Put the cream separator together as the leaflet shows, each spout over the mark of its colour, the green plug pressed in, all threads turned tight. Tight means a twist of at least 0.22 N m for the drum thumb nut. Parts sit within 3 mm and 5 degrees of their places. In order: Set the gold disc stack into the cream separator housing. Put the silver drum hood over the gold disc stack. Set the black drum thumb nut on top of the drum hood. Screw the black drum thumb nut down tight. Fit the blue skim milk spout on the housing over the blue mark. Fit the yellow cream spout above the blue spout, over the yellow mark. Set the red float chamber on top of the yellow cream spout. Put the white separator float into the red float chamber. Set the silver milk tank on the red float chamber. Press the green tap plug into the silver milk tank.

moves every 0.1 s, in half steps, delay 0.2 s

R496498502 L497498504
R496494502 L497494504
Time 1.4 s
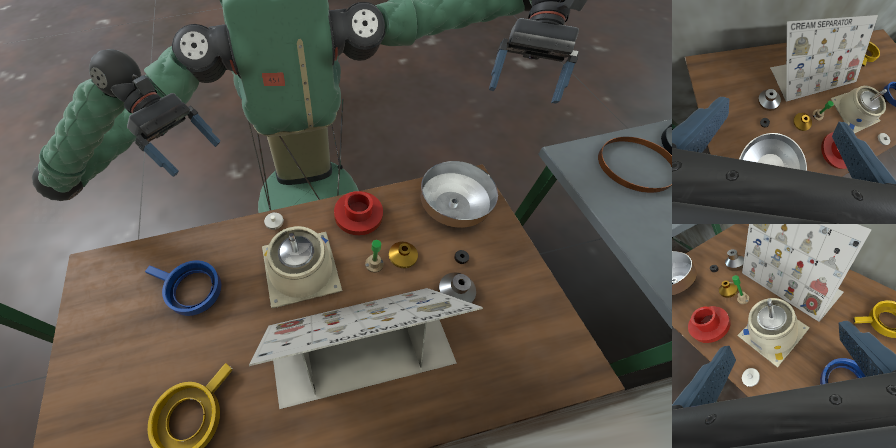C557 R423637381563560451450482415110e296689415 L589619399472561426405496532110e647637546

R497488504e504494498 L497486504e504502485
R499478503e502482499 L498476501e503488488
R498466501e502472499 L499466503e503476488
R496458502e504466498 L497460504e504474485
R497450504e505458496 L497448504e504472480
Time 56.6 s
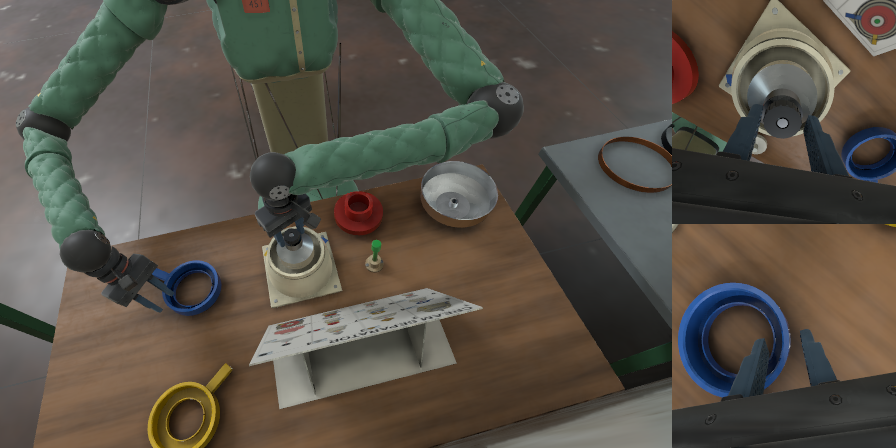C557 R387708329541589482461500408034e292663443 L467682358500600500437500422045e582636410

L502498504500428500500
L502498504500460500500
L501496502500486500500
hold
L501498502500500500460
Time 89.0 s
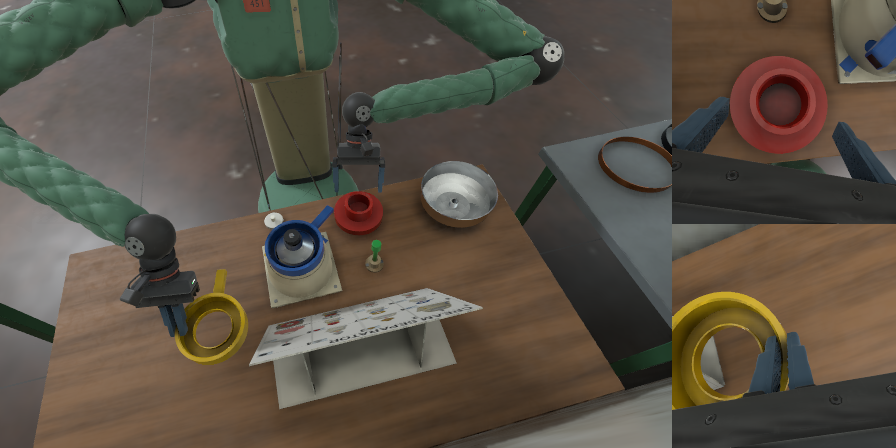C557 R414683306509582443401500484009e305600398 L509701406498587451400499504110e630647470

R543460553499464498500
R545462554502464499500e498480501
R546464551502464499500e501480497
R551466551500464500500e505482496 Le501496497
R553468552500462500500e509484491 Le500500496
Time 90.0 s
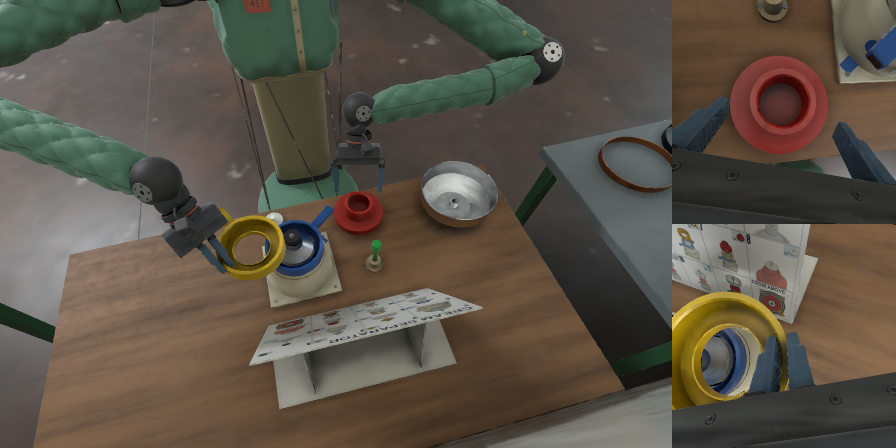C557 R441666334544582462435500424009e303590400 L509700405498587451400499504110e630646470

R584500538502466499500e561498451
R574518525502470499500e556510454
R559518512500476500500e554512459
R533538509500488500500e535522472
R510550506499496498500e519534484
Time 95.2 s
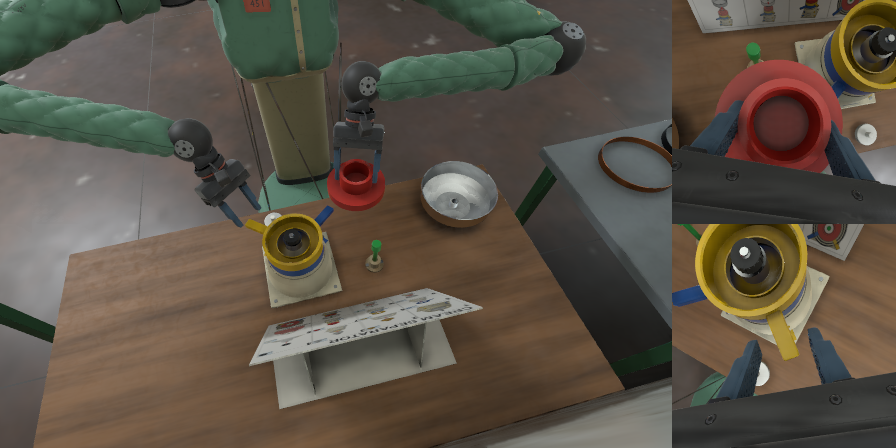C557 R440679375536588470435500424050e300597403 L503665386492587452401500516079e626628451

R496562586511532508500e536550469 L424478437500508500500
R511576574509530509500e552562455 L423494435500508500500
R520584561511528508500e565568451 L421504436498508501500
R529580542510524506500e564568457 L423510441498506501500
R533572527506518504500e561562465 L425510445498506501500
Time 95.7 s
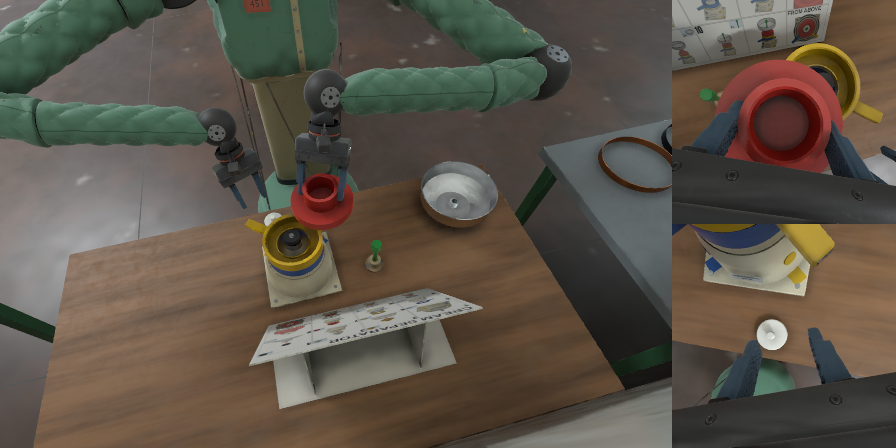C557 R439698396519594471415501447050e310612395 L481661368488587453403500524079e608628428

R524554513504512503500e544544477 L438510458
R514536502e525526488 L454510473498504501500
R507516501 L476516487
R503502501500500500500 L496524500
L504516503
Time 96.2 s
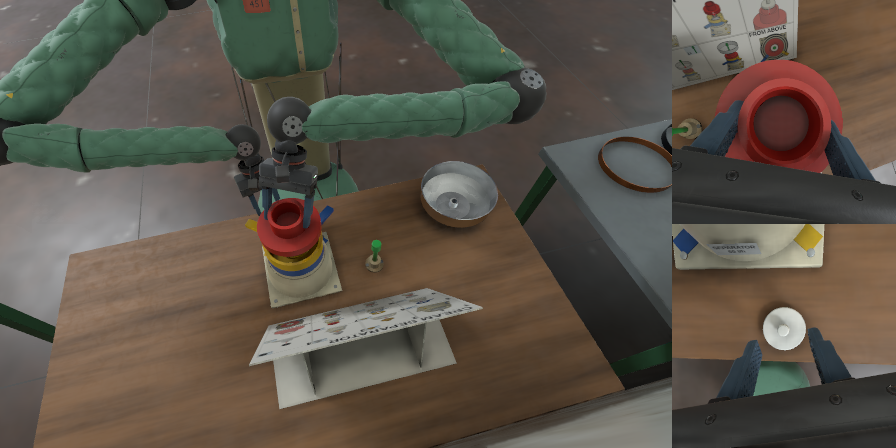C557 R444712399514595472410500455050e319622390 L466665356486587453404500528079e594631417

hold
hold
hold
hold
hold
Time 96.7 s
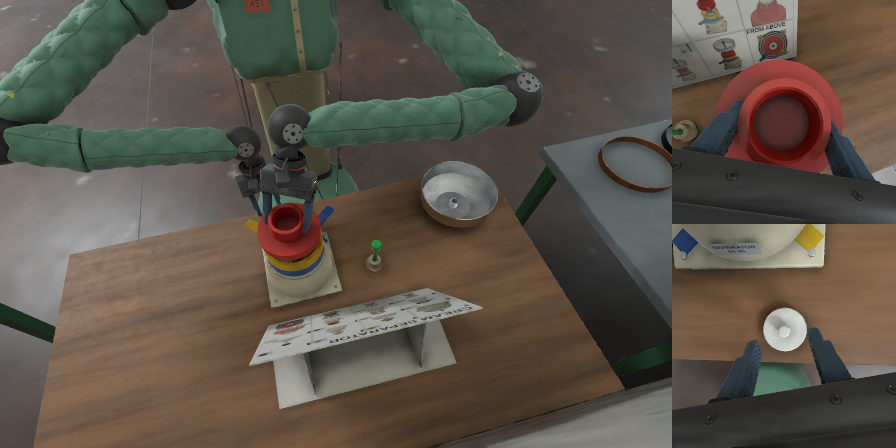C557 R444712399515595472410501455050e319622390 L466668356486587453404500528079e594633417

L504496505
hold
L504496505
hold
hold
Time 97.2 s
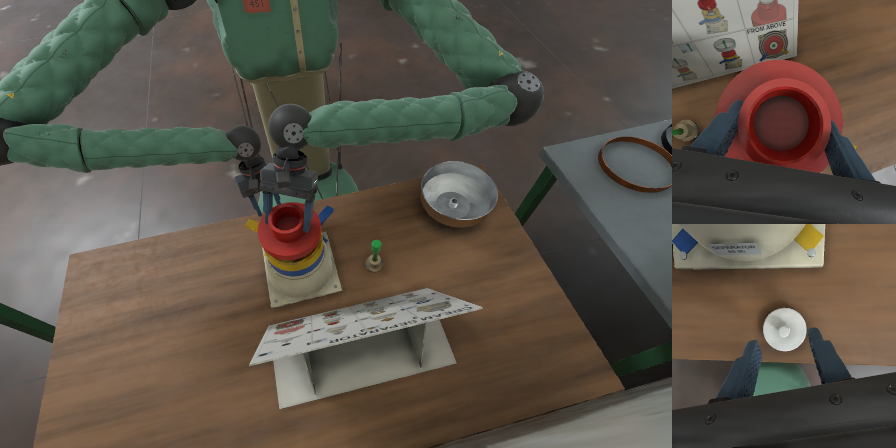C557 R445712399515595472410501455050e319622390 L467668357486587453404500528079e595633418

R504516498 L501502502
R506534493 L501510502
R507538492 L501518502
R507528492500500500460e514510493 L502520504
R503514496500500500460 L502518504
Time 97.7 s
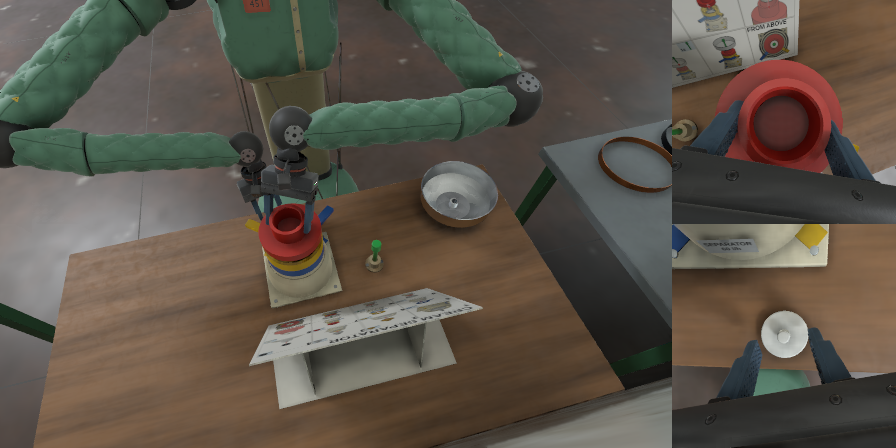C557 R445718397515595472410501455050e321626390 L467670357486587453404500528079e594634418

R500502500498500501460 L502512504
R501498502498500501468 L502504504
hold
hold
hold
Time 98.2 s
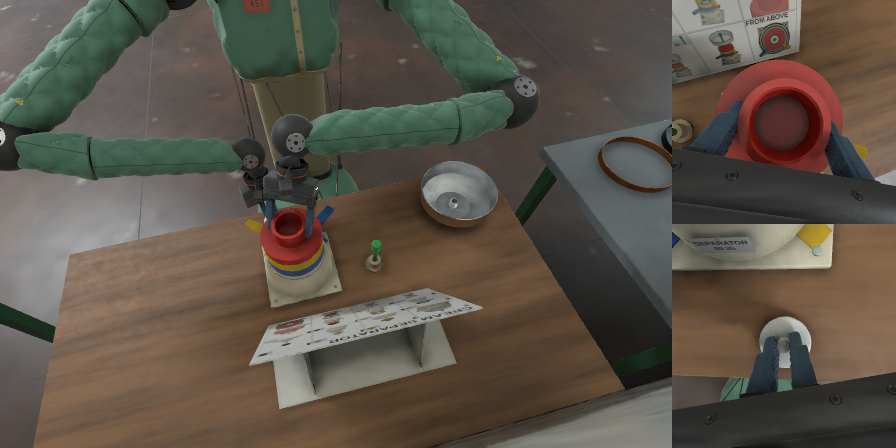C557 R446720396514595472411500455012e322626390 L467674357486587453404500528079e595636419

hold
L501498502500500500519
hold
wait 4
L503480512
R502494504 L507460523
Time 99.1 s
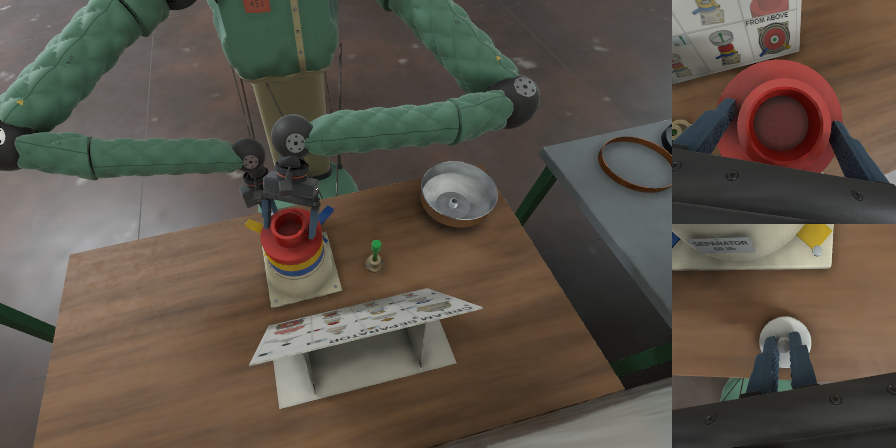C557 R446720396514595472411500455012e322626390 L467674357486587453404500528098e594636419

R502476504 L510446531
R501452502 L514442533
R502424499e495458494 L527448534500496500500
R505400497e495440489 L544456532498490501500
R508392494e495434489 L571478533498486501500e554486543
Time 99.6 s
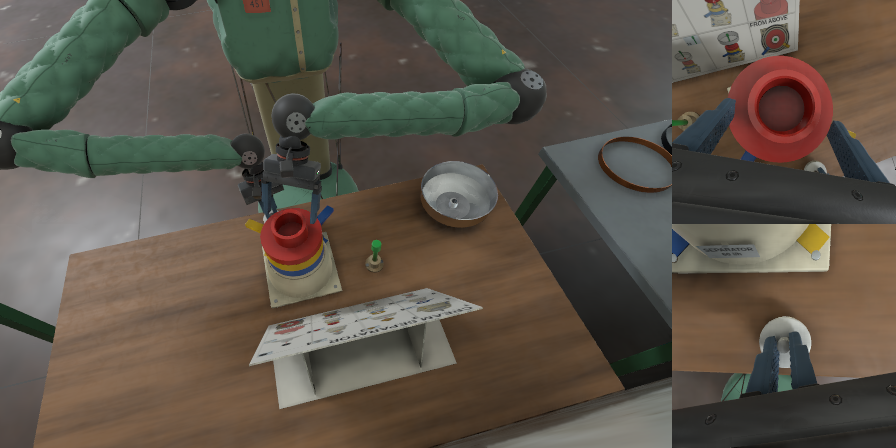C557 R445713396514595472410500455012e320621389 L469663363486587452404500527098e599631420

R510386489e496432491 L594494535501484502460e573492565
R514388482e498434492 L602504538501482502460e575496575
R515392475e503438492 L601510536499480503460
R519392466500498500500e509436491 L604516537499480503463
R526400457e516438486 L600520539499480503500
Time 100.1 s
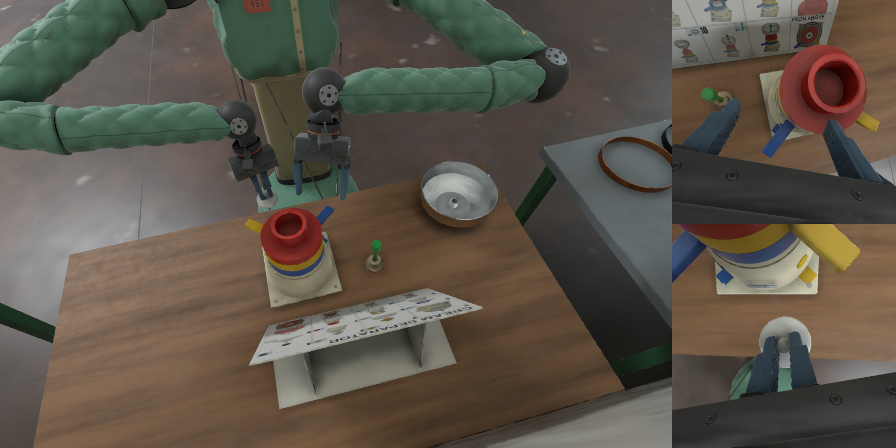C557 R448683393514595472411500455012e319603387 L492660373492586450401498513067e617628438

R533410443e524444484 L598522540499478503500
R539422433e531454481 L597522541501476502500
R545444421e540470477 L595524541498476501500
R549464412e543486473 L596526543498476501500
R549484412e551500472 L597526547498476501500
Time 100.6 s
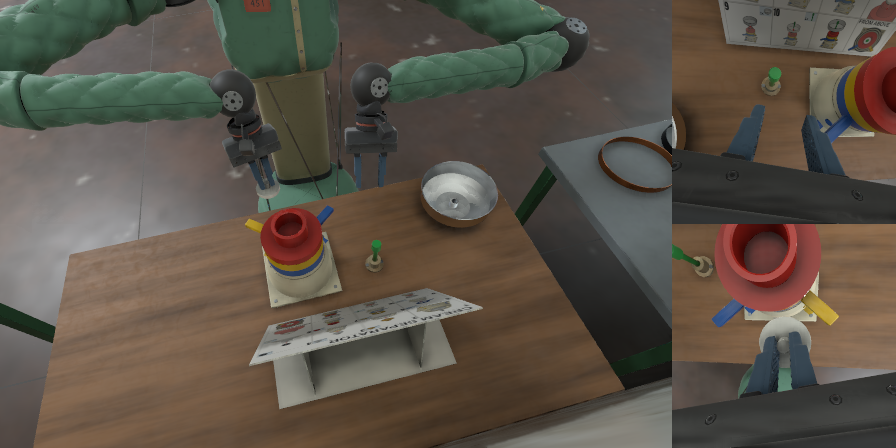C557 R457659377514595472411500455012e326589383 L519666383500586449400496492040e634626466

R541504423497500499500e548510475 L594526549499476503500
R523518451e530514484 L590526550499478503500
R509520478 L588526551498478501500
R501514493 L589526553498476501500
L587528554498476501500
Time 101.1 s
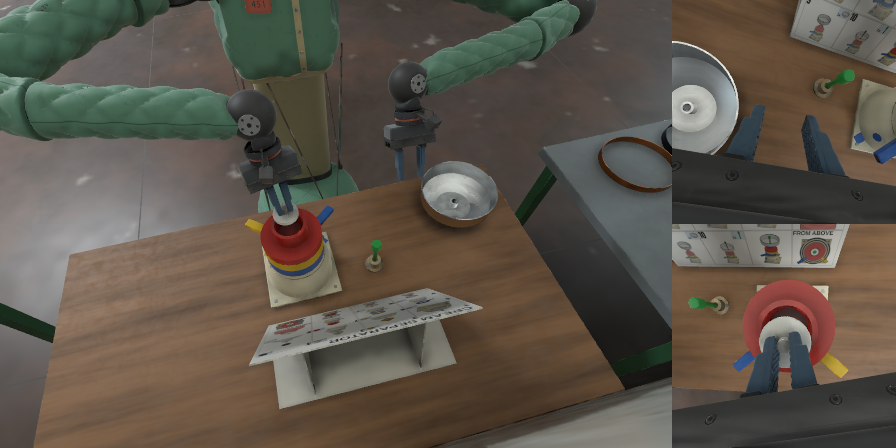C557 R468659358515595472411500455012e335589378 L546674396510585448405493470040e645619497

L588528556498476501500
L588530556498478501500
L584530555498480501500
L583530558498480501500
L585532562498480501500
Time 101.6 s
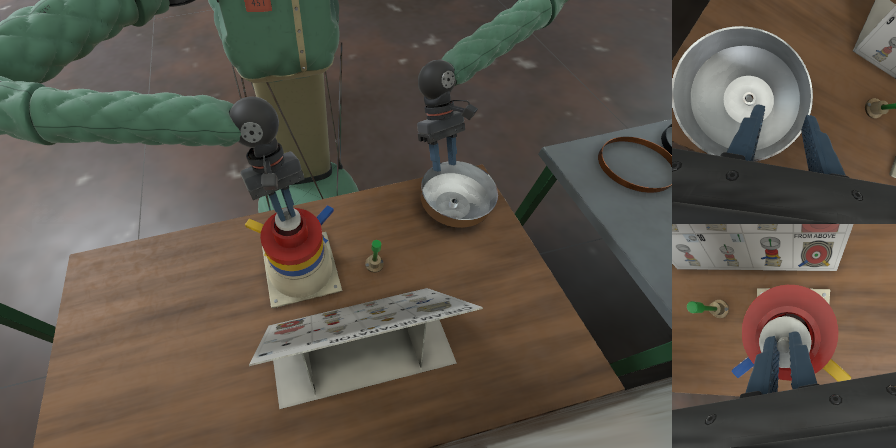C557 R468660358515595471411500454012e335590378 L570683411520584450414491450040e649607525

L580530562498482501500
L570528555498484501500
L557526546498488501500
L538522524499492498500
L519518507
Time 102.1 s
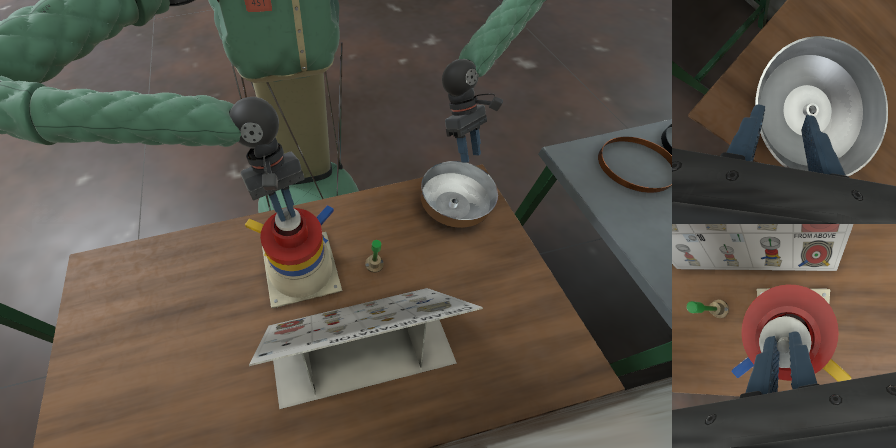C557 R468660358515595471411500455012e335590378 L592692426527584452423489437040e648593544

L506510499
hold
hold
L497496504
hold
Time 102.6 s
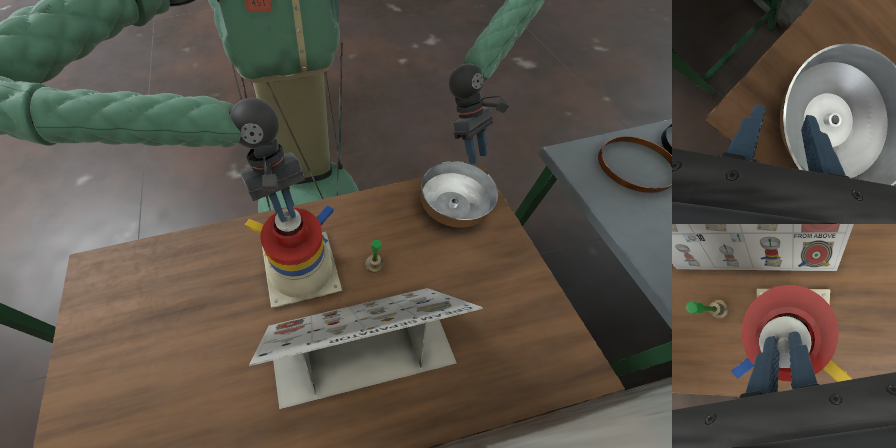C557 R468661358515595472411500454012e335590378 L596696428529583453425489435040e648593544

hold
R496498502 L497498499
R496498500 L496498500
hold
R496496502 L496496502
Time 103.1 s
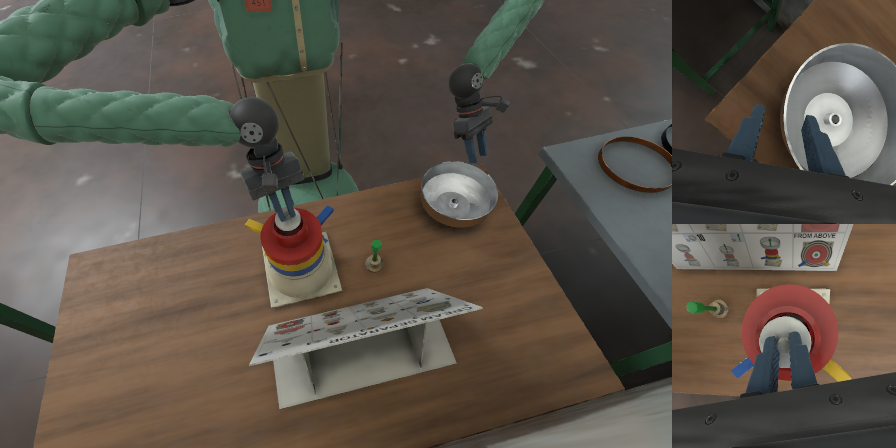C557 R468660358515595471411500454012e335590378 L596696428529583453425489435040e648593544

hold
hold
R497504504 L503514492
R497514504 L508532483
R498524501497498499500 L511544477
R498532501 L514546473
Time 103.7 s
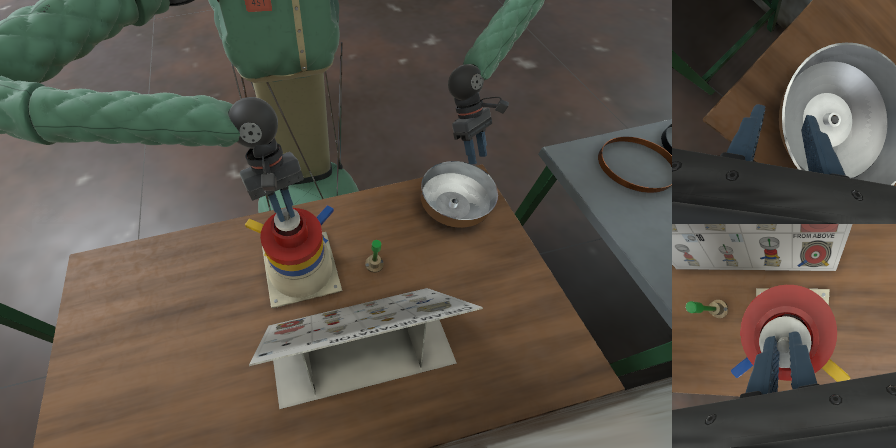C557 R468661358515595471411500455012e335591378 L596698426529583453425489435040e648596541

R497538504500500500500 L511538477
R497542504 L508526485500500500460
R496530502 L504510494
R496518502
R497508504
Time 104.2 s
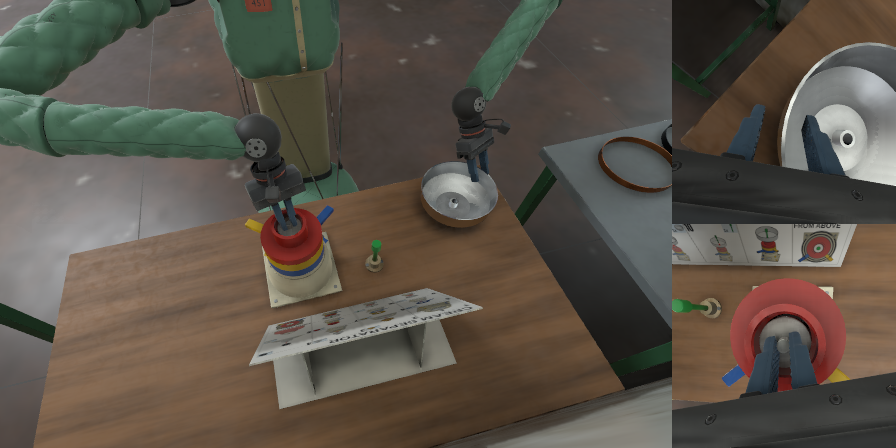C557 R468672358515595471411500454012e335597378 L600709420528584453425489435040e649602536

Re509500496
L498498501
hold
hold
hold
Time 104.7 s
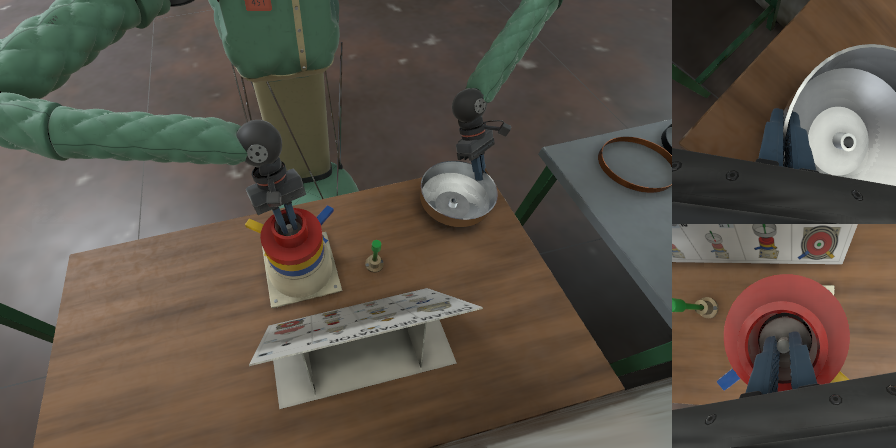C557 R468673358515595471411500454012e335597378 L600709421528584453425489435004e649602536

R498500501500500500510
R498500501500500500507
hold
hold
hold
hold
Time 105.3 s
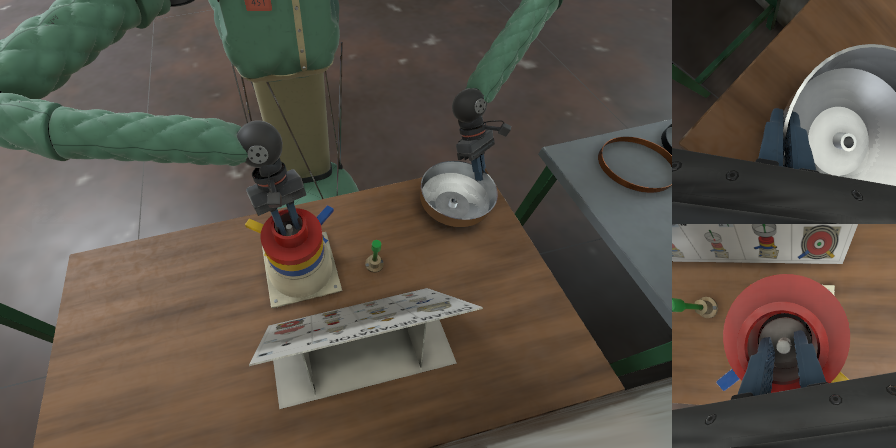C557 R468674358515595471411500454019e336597378 L600709420528584453425489435004e649602536

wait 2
R495476509 L496478502
R492456515 L493458499498502501500
R486446518 L476440487498506501500
R479446517497502499500e486472507 L458428476498508501500e503504492
R455458508496508497500e465478519 L439422465498512501500e503518474
